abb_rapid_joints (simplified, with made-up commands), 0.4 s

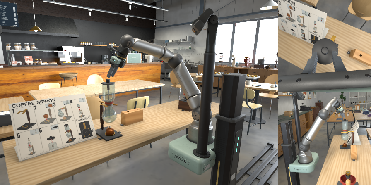R joints 6 34 96 78 -58 84 49, 419 408 399, 43 25 -87, 52 -86 1, 36. Torso joints 377. Base. Camera -537 963 525, 76 -62 -21, -63 -78 1
MoveAbsJ [6.2,34.5,96.0,78.4,-58.3,83.9,49.5], v10, fine, tool0;
g_MoveTo 36.0;
Set_torso [377.3];
Set_base [0.0,0.0,0.0];

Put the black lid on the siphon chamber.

MoveAbsJ [9.4,31.1,100.4,76.8,-55.0,87.5,48.4], v150, fine, tool0;
Set_base [0.0,-0.2,0.0];
